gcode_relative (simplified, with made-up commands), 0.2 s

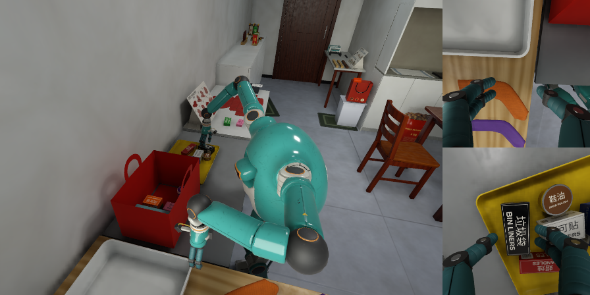R 267 -595 70, 1 0 -100, 62 79 1, 61, tips 0 -40 146, 12 38 147, -12 38 147. L 385 322 231, 0 0 -100, -40 -92 0, 68, tips 0 43 146, 12 -42 147, -12 -42 147. Base. Camera 410 779 986, -15 -81 -57, -99 16 3

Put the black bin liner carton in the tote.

T1 G91 G1 X0.0 Y-0.1 Z-15.7 A-0.1 B0.2 C0.3 S52.1
T1 M100 (thumb) 0.0 3.9 -0.5
T1 M100 (index) 0.0 -3.2 -0.5
T1 M100 (middle) 0.0 -3.0 -0.5
T2 G91 G1 X0.0 Y0.0 Z0.0 A0.0 B0.0 C0.0 S68.1
